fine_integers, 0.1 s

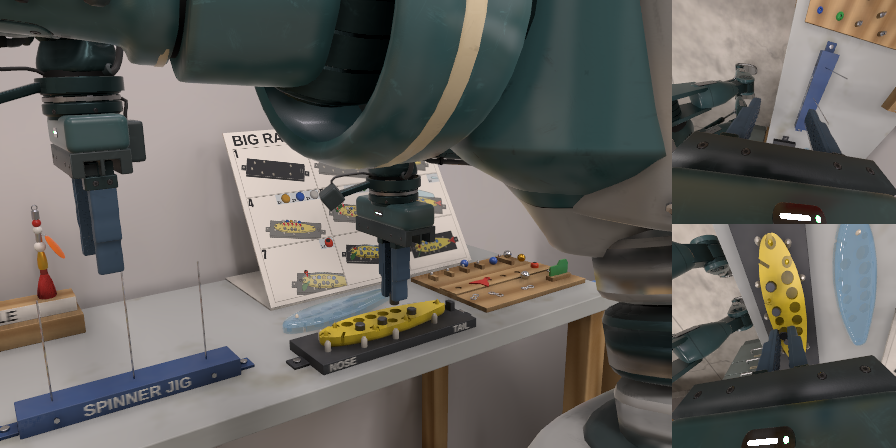R 373 -51 71, 0 0 -100, 100 0 0, 12. L 323 316 201, 0 0 -100, 100 0 0, 63. Base. Camera -233 405 341, 83 -51 -23, -52 -85 -3
37339,-5063,7132,22232,22161,11,1177,32273,31606,20097,22172,22252,26,6306,0,0,0

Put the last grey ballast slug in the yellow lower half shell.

36762,-4322,6532,22239,22197,36,837,32265,31551,20115,22171,22251,26,6306,-12,4,0
